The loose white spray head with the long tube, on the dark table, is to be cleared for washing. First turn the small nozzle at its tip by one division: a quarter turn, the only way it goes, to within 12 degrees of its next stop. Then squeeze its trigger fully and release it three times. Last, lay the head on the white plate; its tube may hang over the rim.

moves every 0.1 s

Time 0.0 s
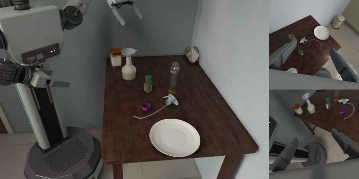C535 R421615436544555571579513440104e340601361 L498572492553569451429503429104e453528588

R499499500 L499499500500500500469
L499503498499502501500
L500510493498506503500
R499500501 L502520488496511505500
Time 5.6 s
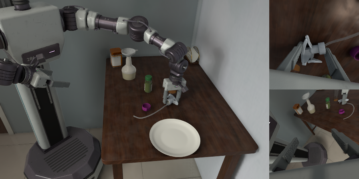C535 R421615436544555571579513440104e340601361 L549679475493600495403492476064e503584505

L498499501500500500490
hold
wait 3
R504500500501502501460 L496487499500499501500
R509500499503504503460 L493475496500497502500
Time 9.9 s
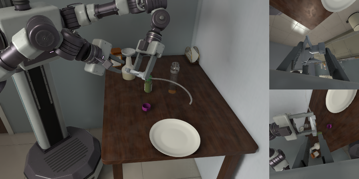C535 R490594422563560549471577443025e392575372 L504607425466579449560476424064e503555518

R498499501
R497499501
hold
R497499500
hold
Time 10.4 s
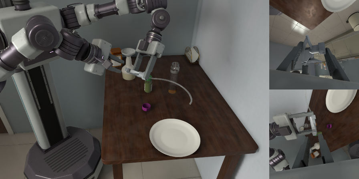C535 R489594422563560549471577443025e392575372 L504607425466579449560476424064e503555518

hold
hold
R505504505501501501500
R511510509501502501500
R513513512501502501500
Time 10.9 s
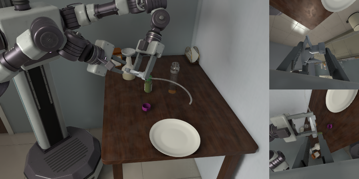C535 R492596424563560549469577444025e394576373 L504607425466579449560476424064e503555518

R511511510
R507508507
R505506505
hold
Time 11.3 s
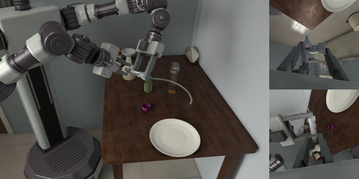C535 R496600427563560549469577445025e397578375 L504607425466579449560476424064e503555518

hold
hold
R498499500500500500482
hold
hold
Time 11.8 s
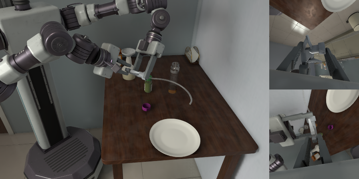C535 R496600427563560549469577445018e397578375 L504607425466579449560476424064e503555518

hold
hold
hold
R498498501497497497494
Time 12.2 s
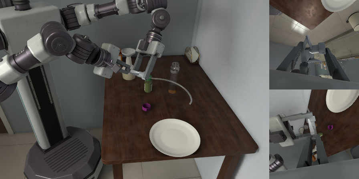C535 R496600427563561548469577445013e397578376 L504607425466579449560476424064e503555518

R498498501490491492500
R498498501481481484500
R498498500471472477500
R498499500465466472500
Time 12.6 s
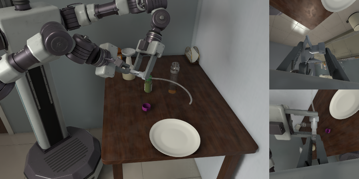C535 R496600427563560549488570429012e396577375 L504607425466579449560476424064e503555518

R498498500462463470500
R498499500461463470500
R498499500461463470500
R498499500465466473500
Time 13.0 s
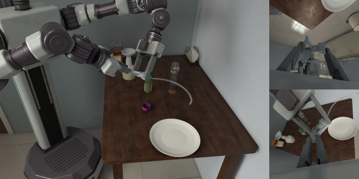C535 R496600427563560549545522414012e394571373 L504607425466579449560476424064e503555518

R498499500471472478500
R498499500481482485500 L498499500
R498499500490491492500
hold
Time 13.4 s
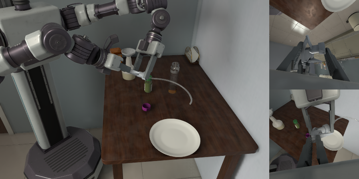C535 R496600427563560549571480433012e393569373 L504607425466579449560476424064e503555518

hold
R498499501500499500513 L498500501501501500500
hold
R498499500
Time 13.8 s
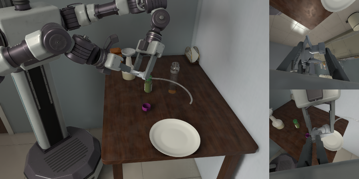C535 R496600427563560549572479434012e393569373 L504606425466579448560476424064e503555519

L498499500501501500500
hold
hold
hold
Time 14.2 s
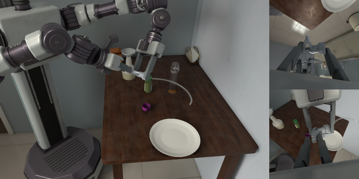C535 R496600427563560549572479434025e393568373 L504607425466579449560477423064e503555518

L498499500
R495496498
R490491494
R488489492
